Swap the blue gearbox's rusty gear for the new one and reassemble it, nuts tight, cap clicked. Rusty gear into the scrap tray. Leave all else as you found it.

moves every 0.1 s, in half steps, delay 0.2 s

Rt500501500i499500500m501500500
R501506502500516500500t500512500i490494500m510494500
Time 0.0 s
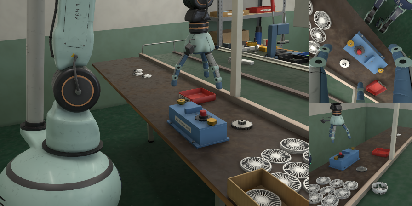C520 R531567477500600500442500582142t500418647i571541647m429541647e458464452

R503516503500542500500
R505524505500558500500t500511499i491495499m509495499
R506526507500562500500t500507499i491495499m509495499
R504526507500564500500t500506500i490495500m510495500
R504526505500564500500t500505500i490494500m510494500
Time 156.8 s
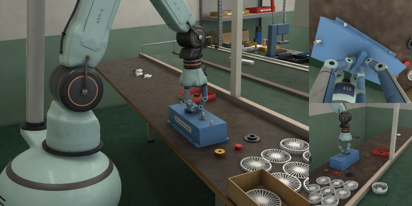C520 R529598496501600498536498407005t500481645i505504646m496504645e477472465

R500502500500502500500
hold
R500500500500502500500
R502500501
R502502501500502500500
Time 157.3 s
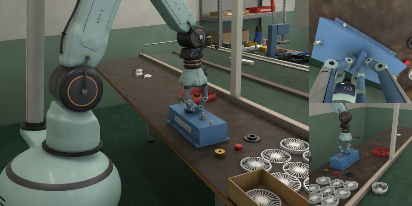C520 R529598496501600498534498406005t500481645i505504646m496504645e478472465

R502502501500504500500
R500500500500502500500
R500500500500498500500
R498502499500496500500
hold
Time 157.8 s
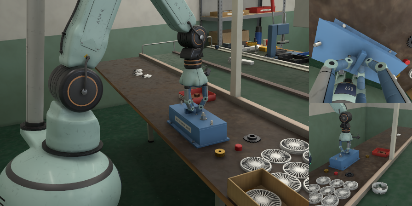C520 R529598496501600498532498405005t500481645i505504646m496504645e478472465

hold
hold
R500498500
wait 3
R500500500t500515493i481488485m519488485
Rt500503499i496498498m504498498
Rt500498500i502501500m498501500
Rt500496500i504502500m496502500
Rt500492500i510505500m489505500
Rt500489501i514507500m485507500
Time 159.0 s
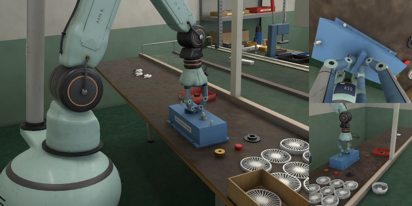C520 R529598496501600498534498406011t500478645i508506646m493506646e478472465

Rt500493501i513506500m486506501
Rt500499501
R500500500m496501501
R500496500t500502501i501500500m499500500
R500488500
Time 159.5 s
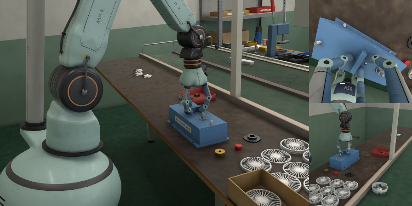C520 R529598496501600498534498406037t500471646i522513646m478513646e477472465

R500478500t500502500
R499472502500498500500i501501501m498501500
R501468510500496500500
R503472520500482500500i501501500
R506484528501448502500
